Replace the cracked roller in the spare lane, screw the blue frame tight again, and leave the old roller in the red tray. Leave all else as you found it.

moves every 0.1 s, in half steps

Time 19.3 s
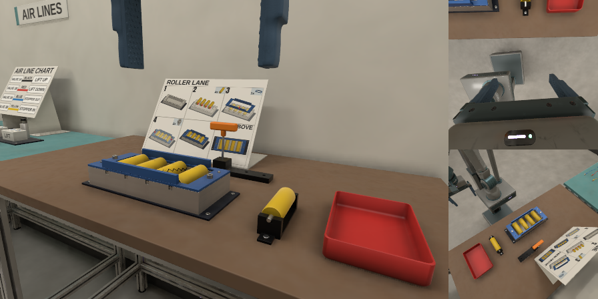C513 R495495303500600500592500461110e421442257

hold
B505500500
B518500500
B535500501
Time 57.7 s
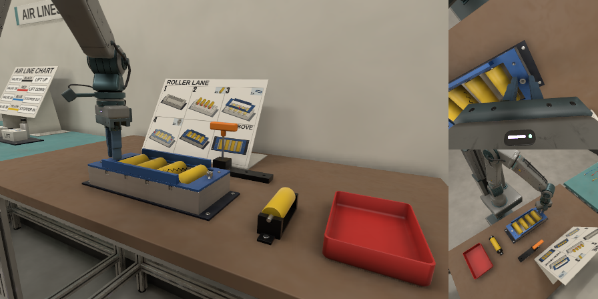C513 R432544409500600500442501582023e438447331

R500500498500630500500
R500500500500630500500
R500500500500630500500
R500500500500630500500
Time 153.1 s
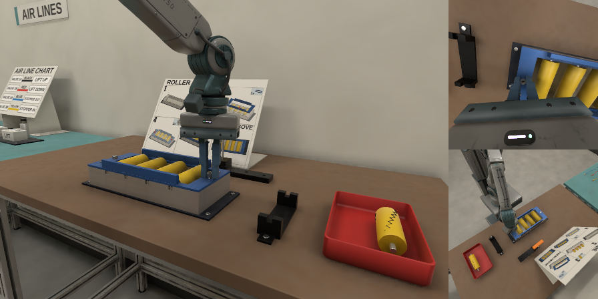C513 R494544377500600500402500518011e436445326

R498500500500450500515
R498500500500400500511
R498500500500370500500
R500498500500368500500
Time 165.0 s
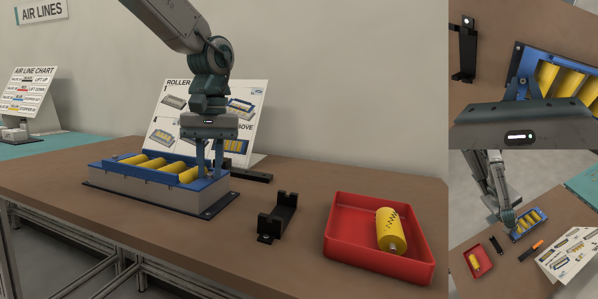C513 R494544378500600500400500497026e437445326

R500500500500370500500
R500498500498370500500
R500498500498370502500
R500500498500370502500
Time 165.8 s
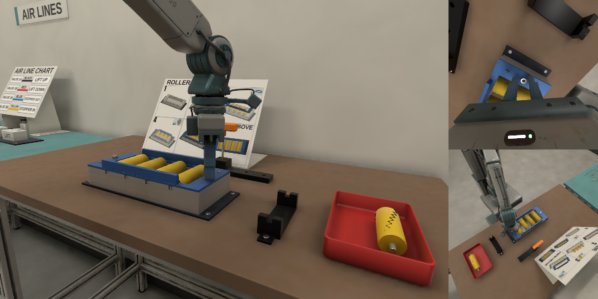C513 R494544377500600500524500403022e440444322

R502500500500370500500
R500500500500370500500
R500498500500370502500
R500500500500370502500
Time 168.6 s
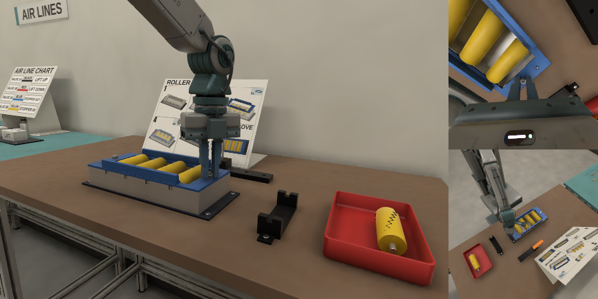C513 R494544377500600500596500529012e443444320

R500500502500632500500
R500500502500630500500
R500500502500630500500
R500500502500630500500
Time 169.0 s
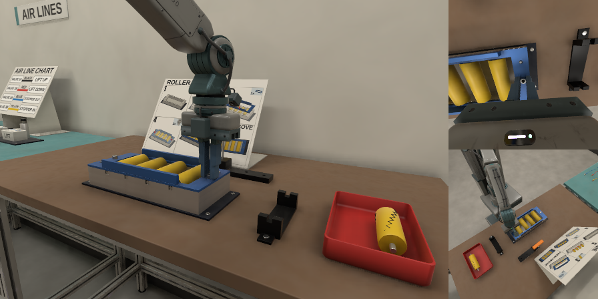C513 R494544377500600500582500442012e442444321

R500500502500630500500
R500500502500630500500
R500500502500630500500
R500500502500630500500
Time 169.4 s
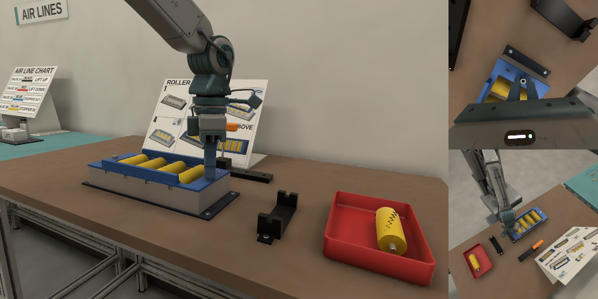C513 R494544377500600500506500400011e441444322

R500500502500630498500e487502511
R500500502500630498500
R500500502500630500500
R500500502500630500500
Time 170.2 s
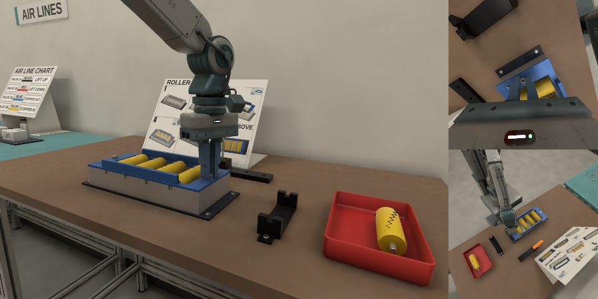C513 R494544377500600500425500433012e438445324

hold
hold
R500498500500500500540
R500494500500498500540
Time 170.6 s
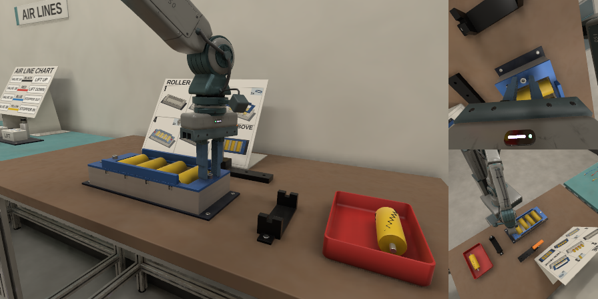C513 R494544377500600500426500432038e438445324

R500480500500482500540
R500464504500464500540
R504446524500438500540
R506436549500418500519
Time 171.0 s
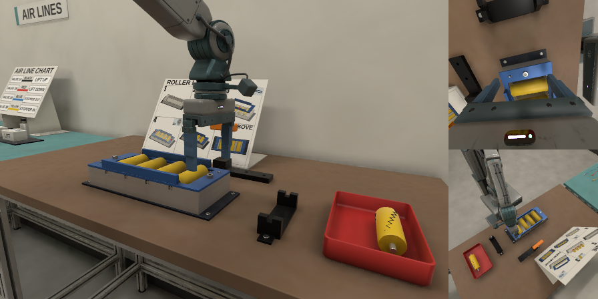C513 R494536380500600500450500413110e438444322

R508434571500406502500
R509438583500404502500
R511444593500404500500
R510452599500402500500
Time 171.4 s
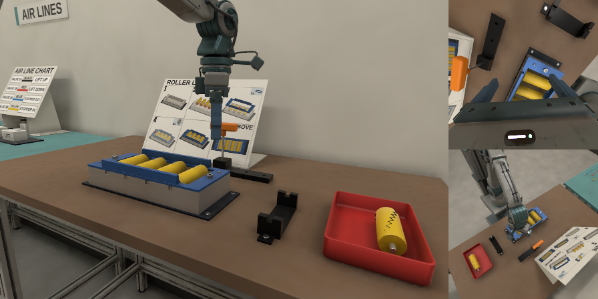C513 R496523397500600500514500401110e441447330

R512462601500402500500
R514474605500402502500
R514486605502404500500
R512496601502408500500
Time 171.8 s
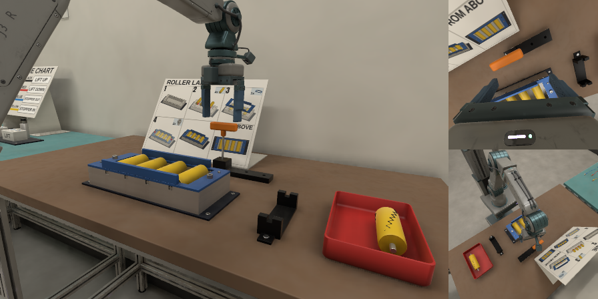C513 R499518418500600500573500432110e448455344

R509500583502426500500
R507502561500448500500
R505500533500472500500
R501500512
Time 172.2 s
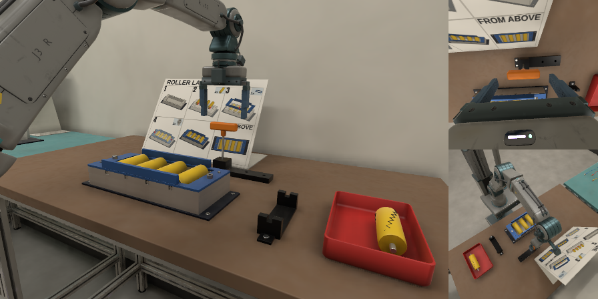C513 R500518428500600499591500459110e454463354

hold
hold
R502522500500502500500
R504544502500504500500
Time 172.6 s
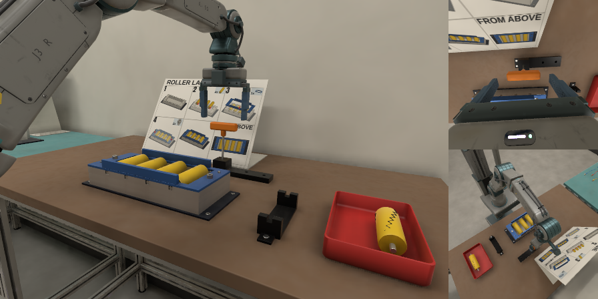C513 R500521428500600499591500458110e454463354

R504556504
R502550502502502500500
R500542500
R500534500
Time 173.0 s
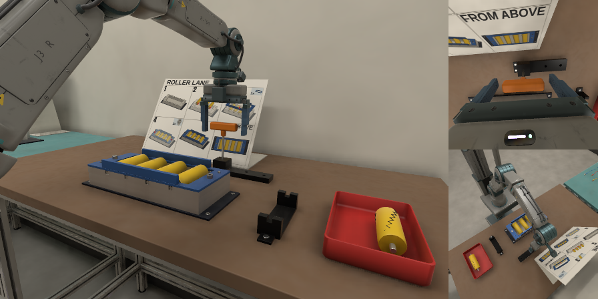C513 R500530429500600500590500457110e455464355

R500522500
hold
hold
hold
hold
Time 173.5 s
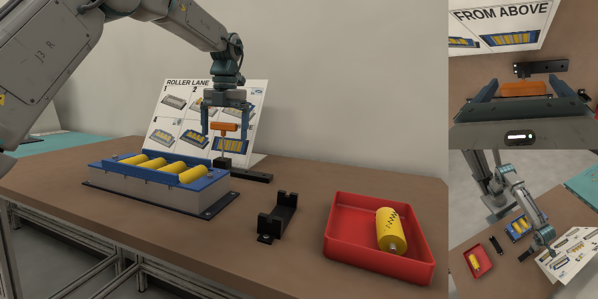C513 R500533429500600500590500457110e455464355

R500500500500500500460
R500500500500500500460
R500500500500500500460
R500500500500500500490
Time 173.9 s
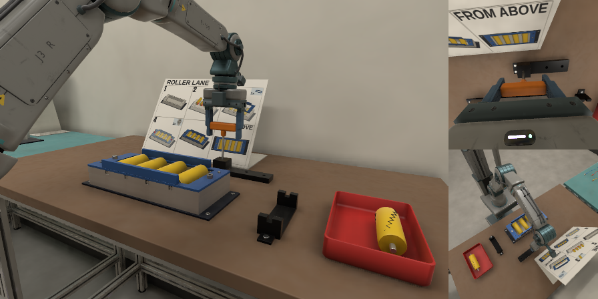C513 R500533429500600500590500457079e455464355

R500492500500500500490
R500478500500500500490
R500460500
R500450500
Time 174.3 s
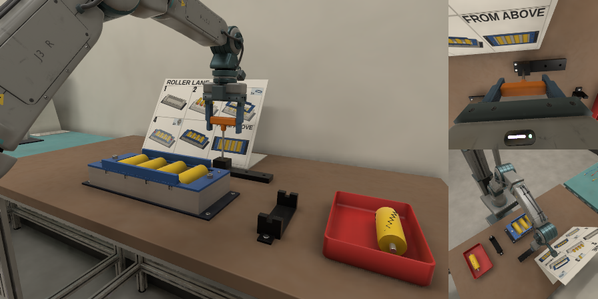C513 R500527429500600500590500457079e455464354

R500442500
R498432498
R498432496
R498442494
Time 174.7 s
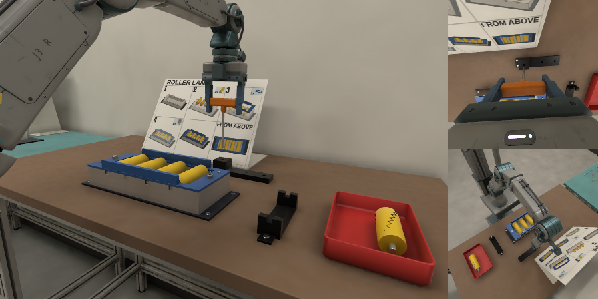C513 R500515428500600500590500457079e455463354

R498464496
R498482498
hold
hold
hold
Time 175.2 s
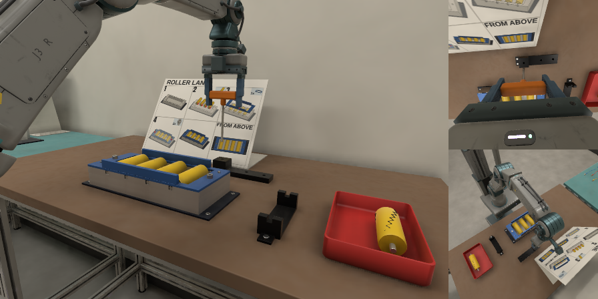C513 R500511428500600500590500457079e455463354

R498498470500476500500
R493498437502448500500
R488494401506422500500
R485494384506406502500
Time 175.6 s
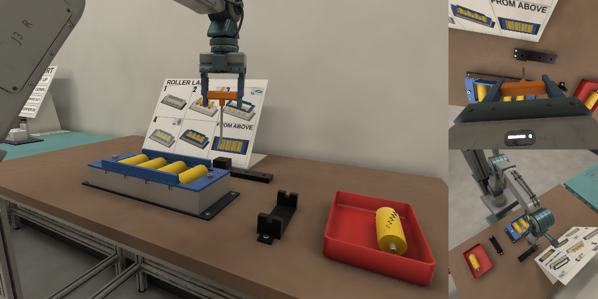C513 R499511417500600502599501486079e452455343

R486498376504398502500
R484502374502394500500
R484508376502394500500
R485510380500398500500
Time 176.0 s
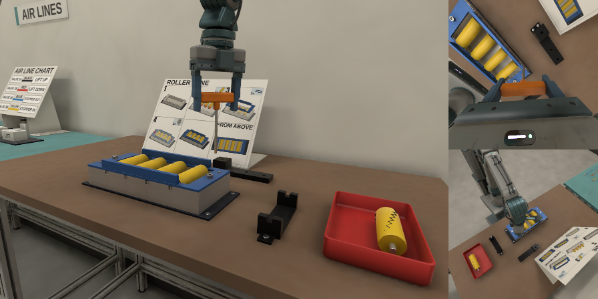C513 R496512393497600503584500554079e445445321

R490512403500416500500
R492512429500438500500
R495508463498466500500
hold
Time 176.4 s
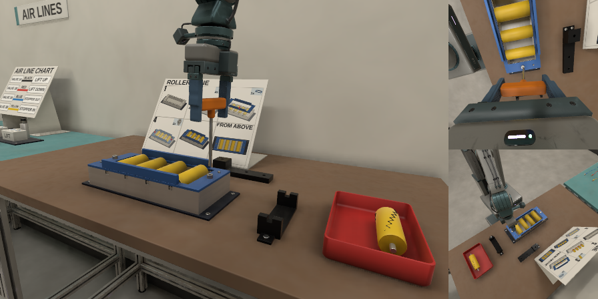C513 R494514377496600502552500586079e439442312

hold
hold
hold
R500508500
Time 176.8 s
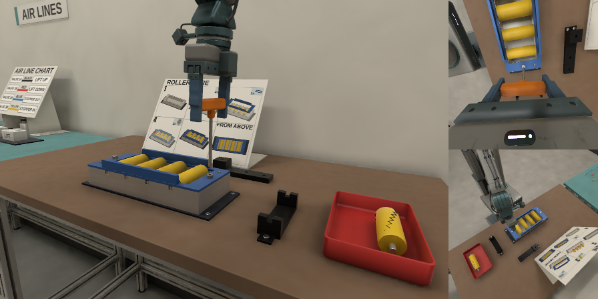C513 R494514377496600501551501586079e439442312

R500514500
R500516500
R500514500
R500512500502506500500
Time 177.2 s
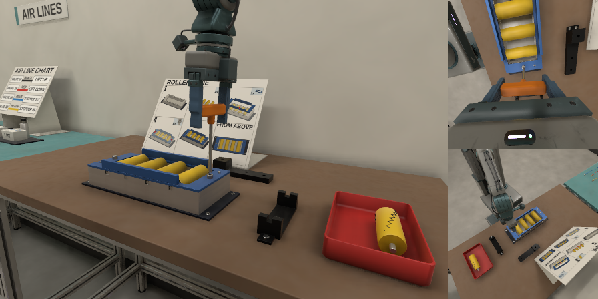C513 R494518377496600501551501586079e439442312

R500512500502514500500
R500508500500532500500
R500506500500550500500
R502504502500564500500
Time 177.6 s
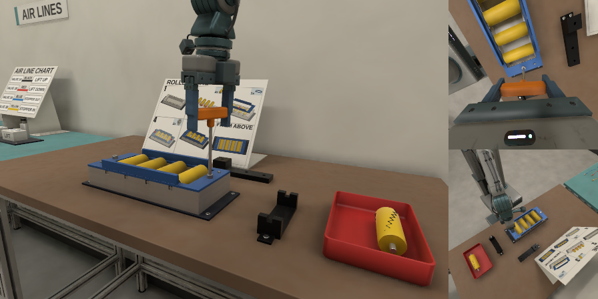C513 R494519377497600503571500570079e439442312

R502504502500572500500
R502504502500574500500
R502506500500576500500
R502506500500576500500
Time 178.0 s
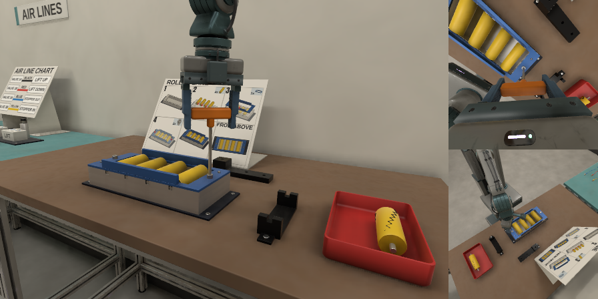C513 R494519378498600504597501526079e438442312

R502506500500576500500
R502504500500576500500
R502500500500576500500
R502498500500578500500
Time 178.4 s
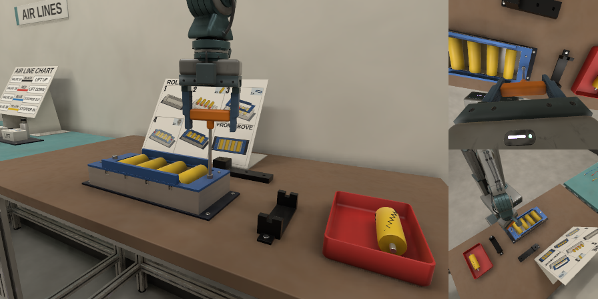C513 R494520378500600504597501476079e438442311

R502498500500580500500
R502498498500580500500
R502498498500578500500
R502498498500562500500
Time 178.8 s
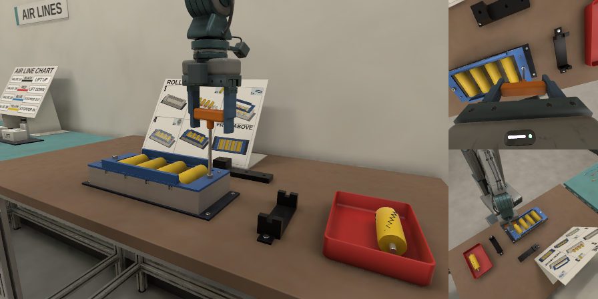C513 R495520378502600503574501433079e437442311

R502498498500546500500
R500498500500536500500
R500498500500534500500
R500500500500492500500
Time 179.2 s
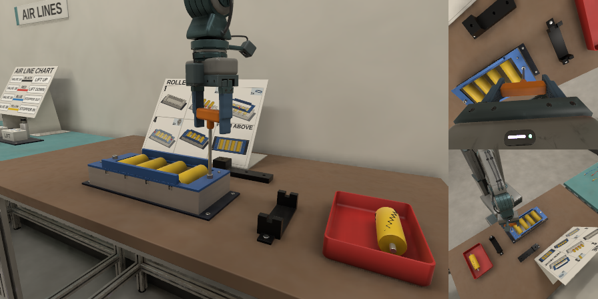C513 R495520378503600503560500420079e437442311

hold
hold
hold
hold
R500490500
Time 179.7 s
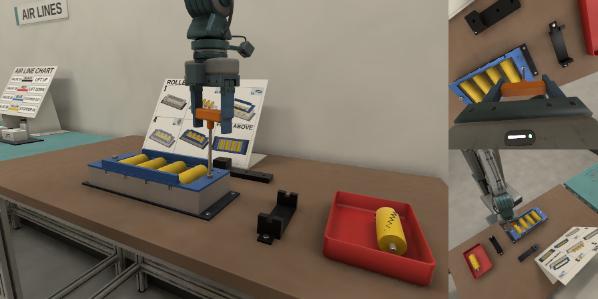C513 R495519378502600503567501426079e437442311

R500480500
R500472500500494500500
R496470502500482500500
R481472511500458500500
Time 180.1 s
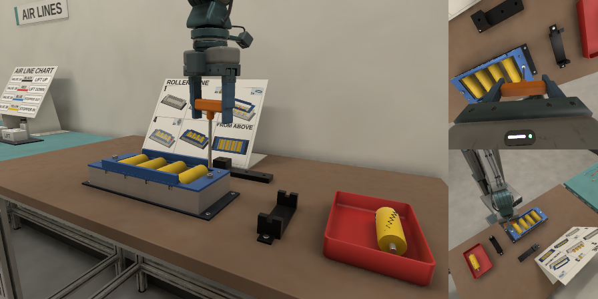C513 R494514378502600503573500431079e437442311

R458478521500432500500
R435488533500414500500
R418498542500406500500
R410502545500404500500
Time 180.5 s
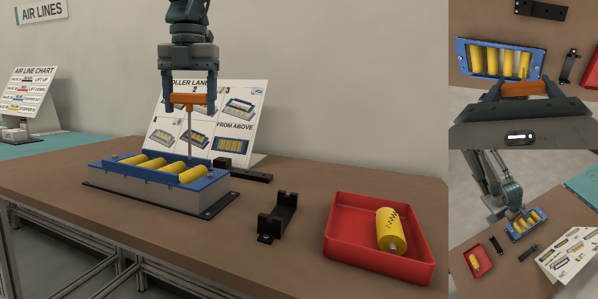C513 R481512385501600504599500484079e434441309

R408502545502402502500
R408502543502402502500
R408504545500402502500
R408504545500402500500
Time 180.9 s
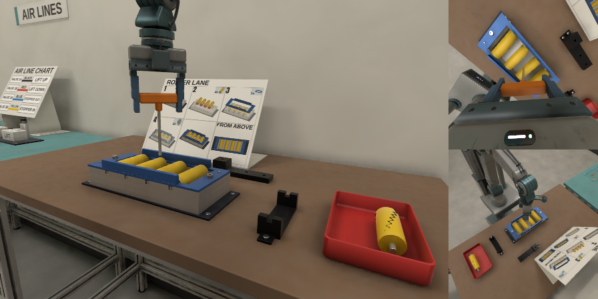C513 R463513393497600503587501549079e432441311

R408504545500402500500
R410504543502402500500
R410504543502402502500
R412502543500404502500
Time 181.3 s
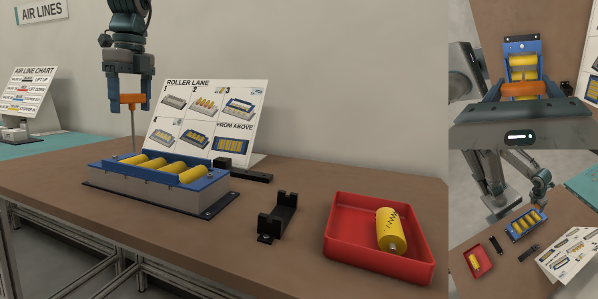C513 R444514402496600501536501593079e432442315

R416502542500408500500
R431502533500424500500
R450502524502444500500
R473500512502470502500
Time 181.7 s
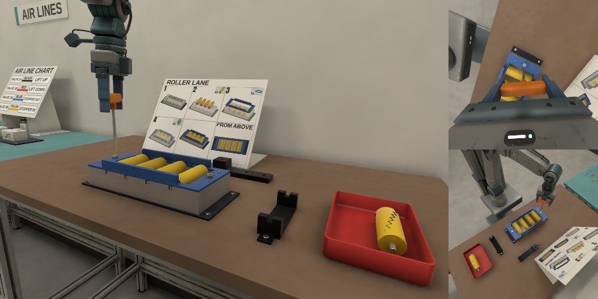C513 R432514408496600499489501599079e432443322

R490500505
hold
hold
R500508500
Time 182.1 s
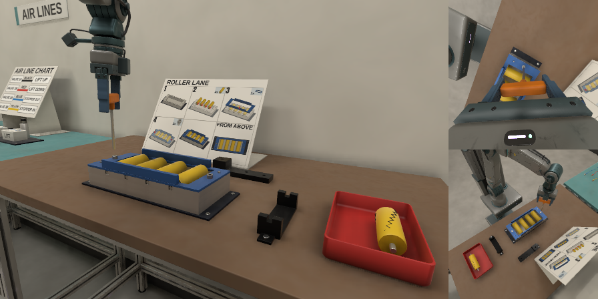C513 R431514408495600499487500599079e432444322

R498516500
R498518500
R500514500
R500512500500506500500
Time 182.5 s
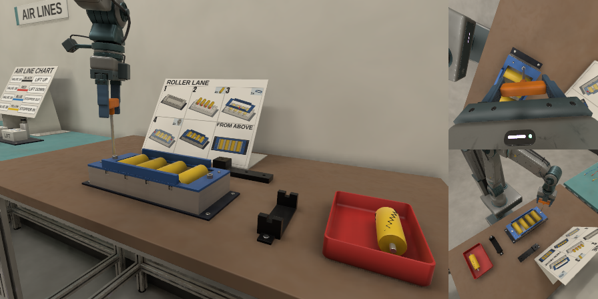C513 R431518408495600499487500599079e432444323

R500512500500514500500
R500508500500532500500
R500506500500550500500
R502506502498564500500
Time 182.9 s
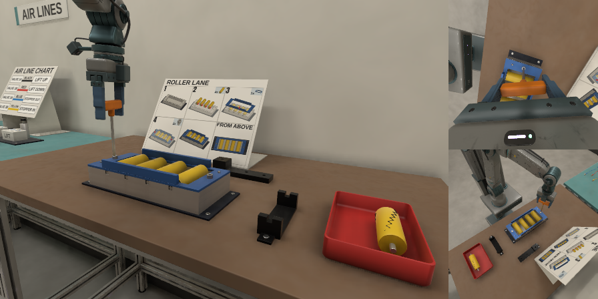C513 R431518408495600501512500599079e432444322

R502506502498572500500
R502508502498576500500
R500508502500578498500
R500508502500576498500
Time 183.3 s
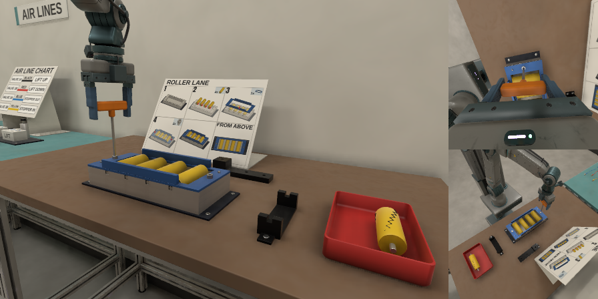C513 R431519409497600502560500580079e431443322

R500506500500576500500
R502500500500576502500
R500500500500578502500
R500500500500578500500
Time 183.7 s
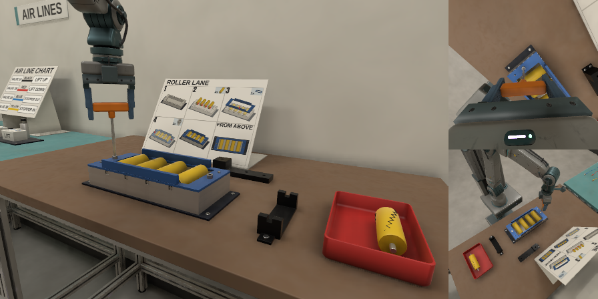C513 R432519409498600504591500541079e431443321

R500500500500576500500
R500500500500562502500
R500500500500544502500
R500500500500534502500
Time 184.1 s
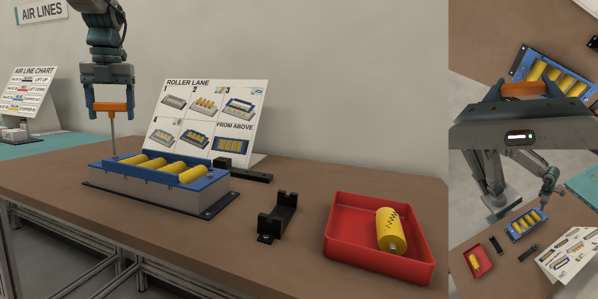C513 R432519409500600504600500508079e430443321

R500500500500532500500
R500500498500532500500
R500500498500532500500
R498500498500534500500
